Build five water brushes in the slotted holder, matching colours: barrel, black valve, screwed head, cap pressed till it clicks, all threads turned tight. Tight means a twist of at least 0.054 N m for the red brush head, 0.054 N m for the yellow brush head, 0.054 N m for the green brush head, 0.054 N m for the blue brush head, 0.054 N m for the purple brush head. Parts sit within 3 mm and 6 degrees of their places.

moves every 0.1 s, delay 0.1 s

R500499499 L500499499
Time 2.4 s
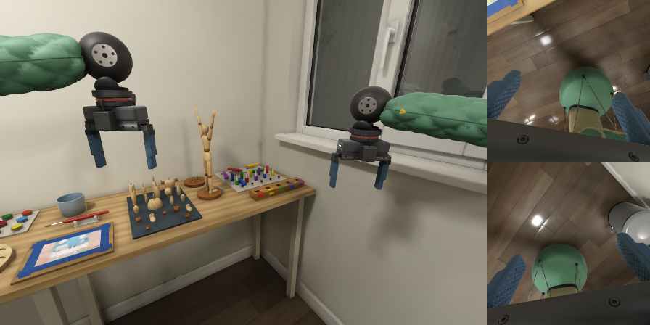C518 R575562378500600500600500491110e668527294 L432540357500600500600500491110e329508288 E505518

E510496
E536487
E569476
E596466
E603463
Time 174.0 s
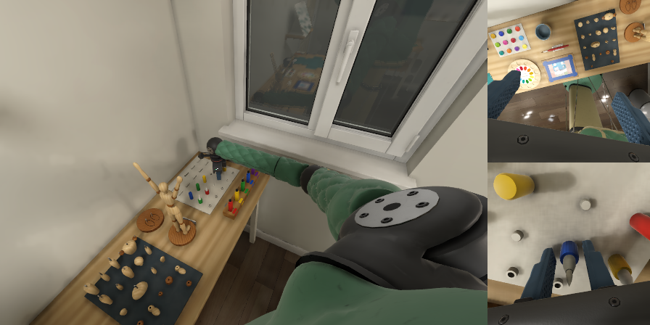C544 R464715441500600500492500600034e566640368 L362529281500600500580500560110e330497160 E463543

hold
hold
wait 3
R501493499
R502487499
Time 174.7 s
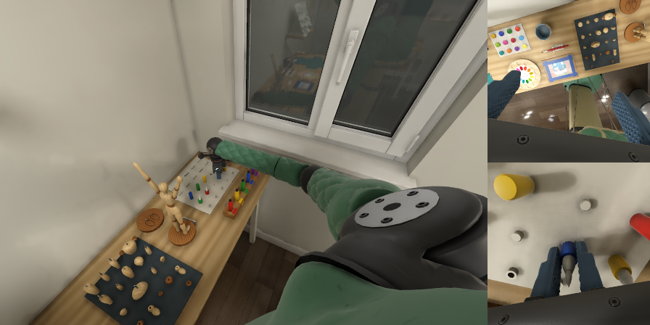C544 R464714441500600499492501600020e566640368 L362529281500600500580500560110e330497160 E463543

R506477498
R513471496
R528468492
R540468488
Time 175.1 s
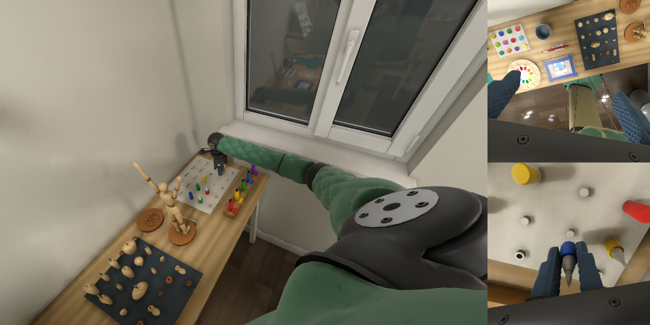C544 R469704439500600500492500600020e574636368 L362529280500600500580500560110e331497160 E463543

R549467486
R549469485
R549468485
R547468485500500500500
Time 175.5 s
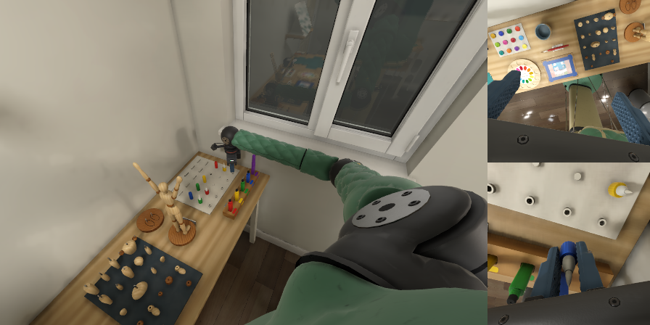C544 R488691434500600500492500600020e596629366 L362529281500600500580500560110e330497160 E463543

R542472487
R536476489
R524483492
R515488495
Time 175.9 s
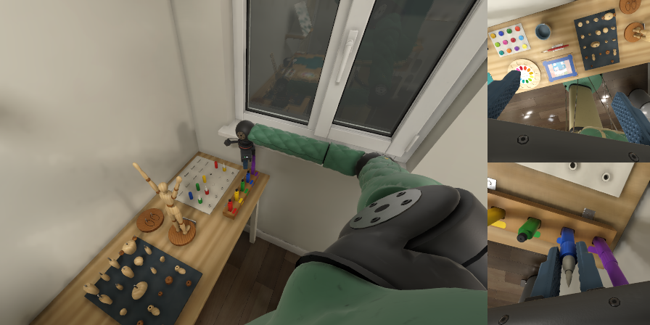C544 R503682430500600500492500600020e611620364 L362529281500600500580500560110e330497160 E463543

R507494497
hold
hold
hold
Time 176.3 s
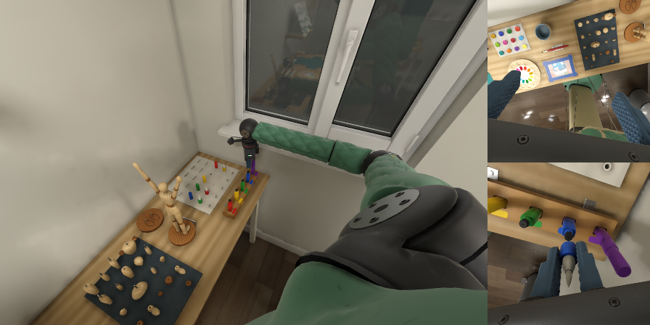C544 R504681429500600500492500600020e613619363 L361529281500600500580500560110e330497160 E463543

R500506499
R500514499
R500518498
R500516499
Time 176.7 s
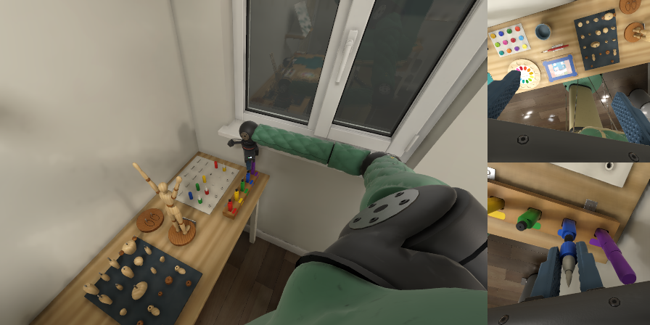C544 R504686429500600500492500600020e612621363 L362529281500600500580500560110e330497160 E463543

R500512499
R500508499
R500504499
hold
